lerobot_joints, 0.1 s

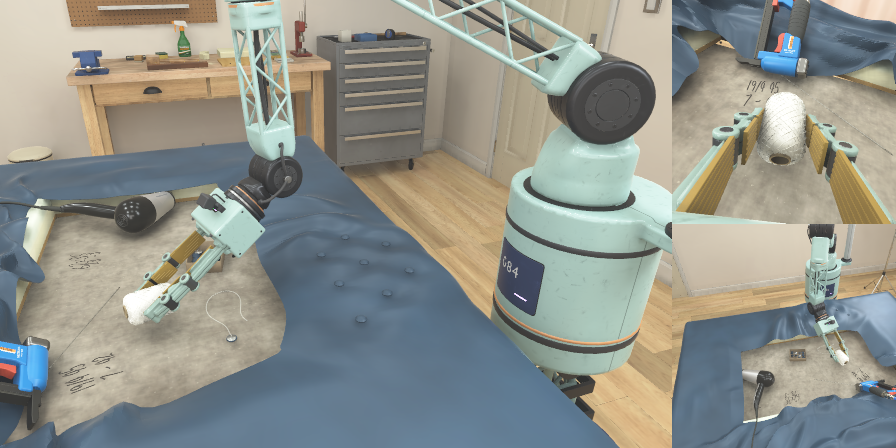R joints 25 58 126 140 58 -3, 829 -165 821, 79 24 -57, 29 -96 0, 59. Torso joints 149. Base. Camera 760 717 1375, -29 -85 -44, -95 32 -1
{"j1.pos": 24.7, "j2.pos": 57.6, "j3.pos": 126.1, "j4.pos": 140.1, "j5.pos": 57.9, "j6.pos": -2.8, "grip.pos": 34, "t1.pos": 148.9, "forward.pos": 0.0, "left.pos": 0.0, "turn_left.pos": 0.0}

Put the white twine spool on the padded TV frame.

{"j1.pos": 24.8, "j2.pos": 53.0, "j3.pos": 127.3, "j4.pos": 138.3, "j5.pos": 55.3, "j6.pos": -0.1, "grip.pos": 31, "t1.pos": 149.0, "forward.pos": 0.0, "left.pos": 0.0, "turn_left.pos": 0.0}
